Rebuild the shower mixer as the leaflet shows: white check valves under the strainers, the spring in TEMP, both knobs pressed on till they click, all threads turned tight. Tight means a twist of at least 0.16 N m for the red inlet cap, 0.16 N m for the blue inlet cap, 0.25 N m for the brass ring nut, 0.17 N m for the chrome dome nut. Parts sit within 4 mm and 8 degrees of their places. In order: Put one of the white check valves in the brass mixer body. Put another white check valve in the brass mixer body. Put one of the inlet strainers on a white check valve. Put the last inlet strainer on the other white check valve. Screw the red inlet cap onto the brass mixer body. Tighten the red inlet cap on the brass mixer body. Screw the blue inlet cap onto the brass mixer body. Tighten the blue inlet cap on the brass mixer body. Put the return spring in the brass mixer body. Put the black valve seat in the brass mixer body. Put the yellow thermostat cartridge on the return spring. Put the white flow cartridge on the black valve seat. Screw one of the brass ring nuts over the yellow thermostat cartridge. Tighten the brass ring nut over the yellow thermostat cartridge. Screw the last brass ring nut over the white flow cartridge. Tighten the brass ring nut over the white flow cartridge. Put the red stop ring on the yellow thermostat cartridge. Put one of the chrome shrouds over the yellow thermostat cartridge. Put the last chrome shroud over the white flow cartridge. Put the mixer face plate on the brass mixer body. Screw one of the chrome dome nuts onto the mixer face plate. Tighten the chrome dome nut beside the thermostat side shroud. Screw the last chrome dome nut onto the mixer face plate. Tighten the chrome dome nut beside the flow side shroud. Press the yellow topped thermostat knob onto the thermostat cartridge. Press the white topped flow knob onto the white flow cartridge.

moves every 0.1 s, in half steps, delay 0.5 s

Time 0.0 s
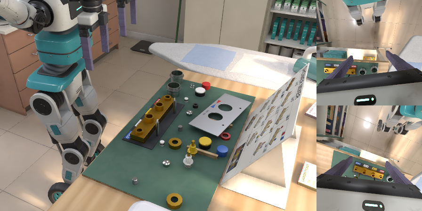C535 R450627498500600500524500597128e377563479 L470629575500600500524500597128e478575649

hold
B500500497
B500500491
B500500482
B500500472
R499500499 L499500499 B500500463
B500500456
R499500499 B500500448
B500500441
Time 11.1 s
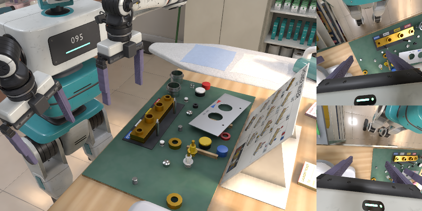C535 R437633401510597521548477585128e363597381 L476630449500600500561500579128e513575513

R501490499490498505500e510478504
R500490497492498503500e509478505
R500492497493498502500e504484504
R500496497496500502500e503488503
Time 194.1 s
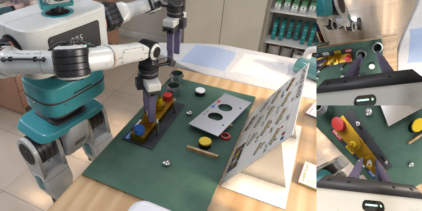C535 R494677482500600501511501401044e449590425 L517651555500600500544500590056e492615619

R500500500500604500500
R500500500500586500500
R500500500500566500500e498480514
R500500500499552501490
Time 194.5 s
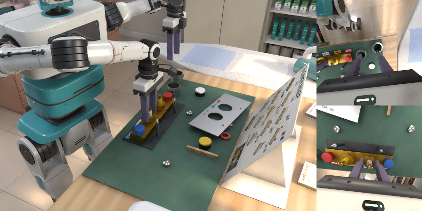C535 R494677482500600501437501423044e448586427 L517651555500600500544500590056e492615619

R500500500499548501490
R501500499500546500490
R501500499501544499500
R500500500500542500490
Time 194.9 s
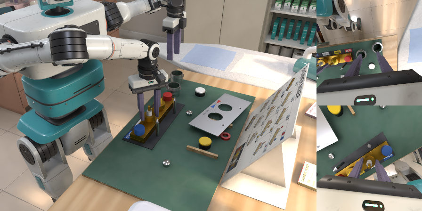C535 R494677482501600500404501472046e448582429 L517651555500600500544500590056e492615619

R500500500500544500490
R500500500500532500490
R500500500500516500500
R500500500
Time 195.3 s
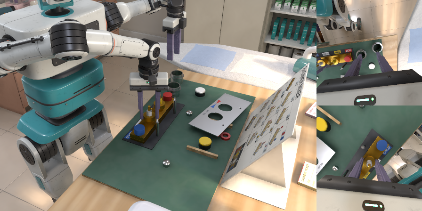C535 R494677482500600500400500504045e448579431 L517651555500600500544500590056e492615618

hold
hold
hold
R500500500500504500511
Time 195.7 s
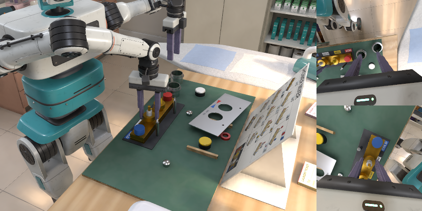C535 R494677482500600500403500524046e448578432 L517651555500600500544500590056e492615618

hold
hold
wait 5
R499444499 L511502478500500500491
R497394495500492500500 L524506455500502500500
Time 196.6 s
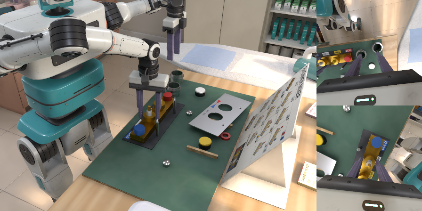C535 R494677482500600500403500525056e448578432 L517651555500600500544500590056e492615618

R486410477500454500500 L532508437500504500500
R474450460500414500500 L537512428500504500500
R467472447499396501500 L542514422500506500500
R463478443499392501500 L542516420
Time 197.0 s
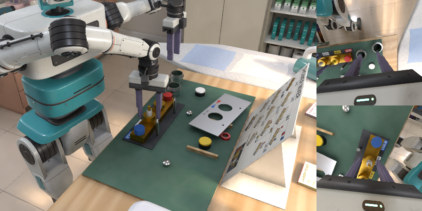C535 R494673483500600500403500526056e446576432 L518651553500600499544501590056e494614618

R461480441500392503500 L542518420499504499500
R461482441500392503500 L543518418497504497500e549466433
R463486440500392500500 L543520418497504497500
R463486440500392500500 L544520421499504499500
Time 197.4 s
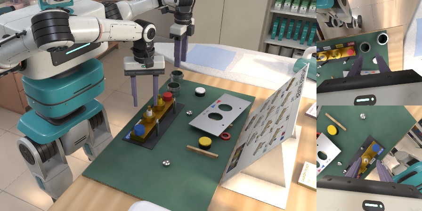C535 R489658475501600500404501472056e439572421 L526654538499600501547500588047e507604608

R460486440499392501500 L542524422499504499500
R460488440499392501500 L542526420499504499500
R460490440499392501500 L542526420499506499500
R461492439499392501500 L542528422e523492424
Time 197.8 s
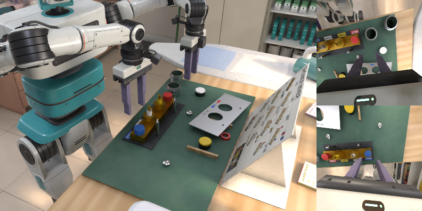C535 R480654462501600500455501411056e430575406 L536658520499600500549500587047e519597593

R461494439499392501500 L542530422497504497500e518496422
R460494440500392503500 L542530422498504496500
R460496440500392503500e442520469 L542532422500504497500
R463498440499392501500 L542534425499504499500
